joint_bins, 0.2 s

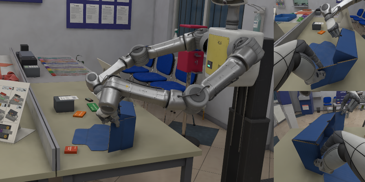R joints 68 33 -98 39 -26 82 107, 609 -120 98, -61 6 -79, 8 100 1, 0, tips 17 41 133, 18 59 134, 7 49 68, -11 47 60. L joints 51 29 -20 59 91 -92 -28, 691 182 146, -48 -30 -82, -49 87 -3, 2, tips 16 -34 133, 19 -56 133, 7 -48 68, -11 -47 61. Torso joints 792. Base. Camera 983 1581 667, -26 -93 -25, -97 25 5

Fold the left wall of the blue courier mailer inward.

128 128 128 127 128 129 128 0 128 128 128 128 128 128 128 128 128 128 128 128 116 141 129 155 132 136 147 49 127 134 129 128 119 129 128 129 133 128 128 131 128 128 128 128
